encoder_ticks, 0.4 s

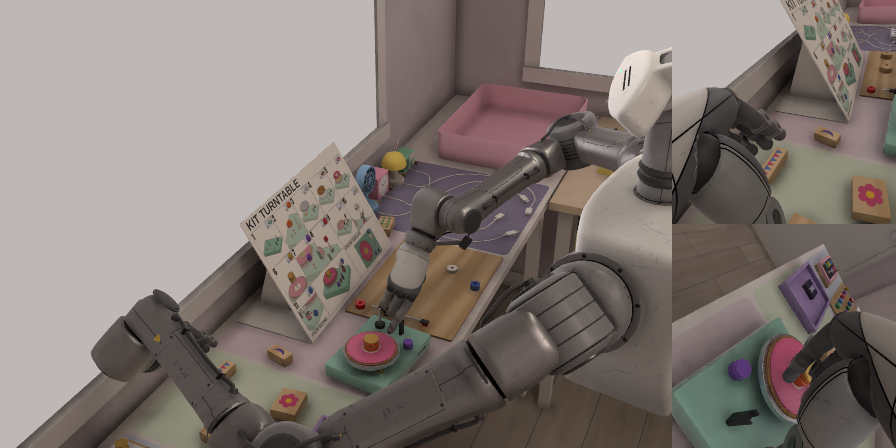R joints 54 54 -74 120 74 -42 -43, 542 -80 90, 32 9 -94, -32 95 -2, 41, tips 12 12 134, 17 93 136, 7 47 80, -11 43 71. L joints 40 48 -18 77 98 -79 -17, 676 313 166, -29 -42 -86, -74 67 -7, 104, tips 9 10 133, 25 -112 135, 7 -113 135, -11 -113 131. Torso joints 737. Base. Camera -202 1037 1114, 53 -67 -51, -80 -60 -5
2667,2668,1212,3414,2886,1573,1563,41,12,12,134,17,93,136,7,47,80,-11,43,71,2498,2600,1843,2928,3162,1155,1849,104,9,10,133,25,-112,135,7,-113,135,-11,-113,131,737,0,0,2048

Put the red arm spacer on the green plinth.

2629,2662,1240,3375,2780,1585,1694,20,14,26,134,16,76,135,7,47,80,-11,43,72,2498,2600,1842,2928,3162,1155,1849,104,9,10,133,25,-112,135,7,-113,135,-11,-113,131,737,0,0,2048
